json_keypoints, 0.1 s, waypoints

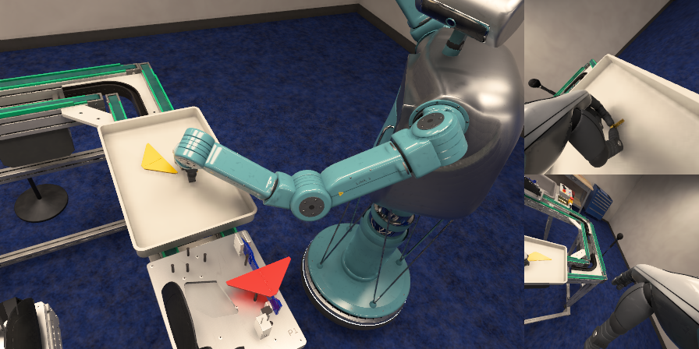R 520 0 1306, 0 0 -100, 100 0 0, 96, tips 15 -12 123, 21 106 124, 4 106 125. L 618 348 907, 0 0 -100, -71 71 0, 0, tips 18 -35 106, 19 -56 107, 7 -44 66. Camera 304 941 1644, 13 -67 -73, -94 -31 12
{"right": {"points": [520.3, -0.3, 1425.6, 462.3, -0.2, 1305.6, 578.3, -0.3, 1305.6], "thumb": [15.0, -12.0, 123.1], "index": [21.2, 105.6, 124.3], "middle": [4.0, 106.3, 125.3]}, "left": {"points": [618.1, 348.1, 1026.6, 611.4, 355.4, 906.6, 625.5, 341.2, 906.6], "thumb": [17.5, -35.2, 105.7], "index": [18.7, -55.6, 107.3], "middle": [6.6, -43.8, 65.8]}}

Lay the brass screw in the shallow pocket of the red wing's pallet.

{"right": {"points": [520.4, -0.2, 1425.6, 462.4, -0.2, 1305.6, 578.4, -0.3, 1305.7]}, "left": {"points": [617.9, 348.6, 1026.2, 611.1, 355.9, 906.2, 625.3, 341.8, 906.2], "thumb": [17.9, -37.4, 104.8], "index": [19.1, -53.8, 106.3], "middle": [6.6, -44.8, 64.5]}}
